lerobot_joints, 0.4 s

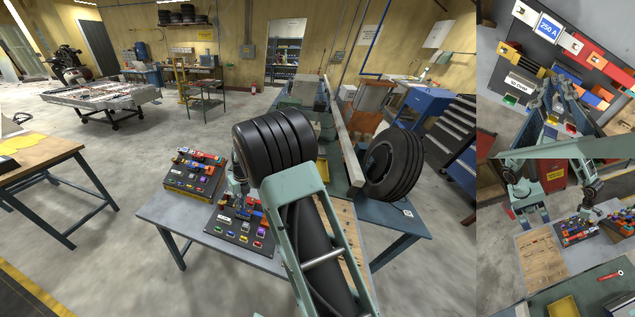R joints -54 39 -20 96 17 47 -21, 435 331 83, 0 0 -100, 73 -68 0, 12. Torso joints 400. Base. Camera 1 168 692, 75 30 -59, 37 -93 0
{"j1.pos": -53.6, "j2.pos": 38.9, "j3.pos": -19.7, "j4.pos": 96.4, "j5.pos": 17.0, "j6.pos": 47.5, "j7.pos": -20.9, "grip.pos": 9, "t1.pos": 399.8, "forward.pos": 0.0, "left.pos": 0.0, "turn_left.pos": 0.0}

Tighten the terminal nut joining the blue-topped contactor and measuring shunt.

{"j1.pos": -60.9, "j2.pos": 41.1, "j3.pos": -29.3, "j4.pos": 96.0, "j5.pos": 24.9, "j6.pos": 49.5, "j7.pos": 18.6, "grip.pos": 0, "t1.pos": 399.9, "forward.pos": -0.1, "left.pos": 0.1, "turn_left.pos": 0.0}
